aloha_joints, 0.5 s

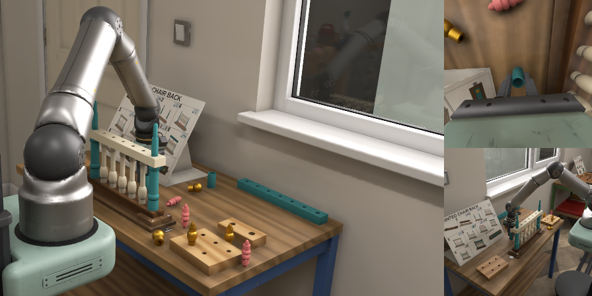R joints -43 50 -12 92 14 40 114, 508 320 43, 0 0 -100, -100 0 0, 26. Torso joints 492. Base. Camera -441 -921 657, 68 66 -31, 71 -70 7
[-0.742, 0.867, -0.203, 1.607, 0.245, 0.695, 1.988, 0.24, 0.492, 0.000, 0.000, 0.000]

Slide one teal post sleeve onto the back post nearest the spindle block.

[-0.751, 0.741, -0.194, 1.608, 0.180, 0.815, 1.883, 0.00, 0.492, 0.000, 0.000, 0.000]
